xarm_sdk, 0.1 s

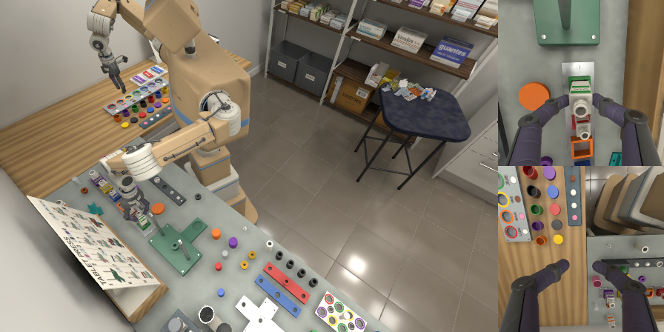R 274 -367 300, 0 0 -100, -26 97 0, 32, tips 0 -25 146, 0 24 146. L 424 210 77, 8 17 -98, 93 34 14, 25, tips 0 21 146, 0 -21 146. Base. Camera 308 839 1081, -34 -50 -80, -85 52 4
right.set_servo_cartesian([274.3, -367.1, 299.9, 179.8, -0.1, -164.9])
right.set_gripper_position(215)
right.move_thumb(0.0, -24.6, 146.2)
right.move_index(0.0, 23.9, 146.5)
left.set_servo_cartesian([424.4, 210.3, 76.9, 172.0, -7.2, 111.0])
left.set_gripper_position(168)
left.move_thumb(0.0, 20.8, 145.7)
left.move_index(0.0, -20.7, 146.2)
base.move(0.0, 0.0, 0.0)

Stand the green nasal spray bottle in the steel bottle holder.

right.set_servo_cartesian([274.2, -367.1, 300.0, 179.8, -0.2, -164.9])
right.set_gripper_position(213)
right.move_thumb(0.0, -24.7, 146.1)
right.move_index(0.0, 23.7, 147.0)
left.set_servo_cartesian([425.1, 210.7, 71.6, 171.6, -6.9, 111.6])
left.set_gripper_position(67)
left.move_thumb(0.0, 11.9, 143.1)
left.move_index(0.0, -6.7, 141.8)
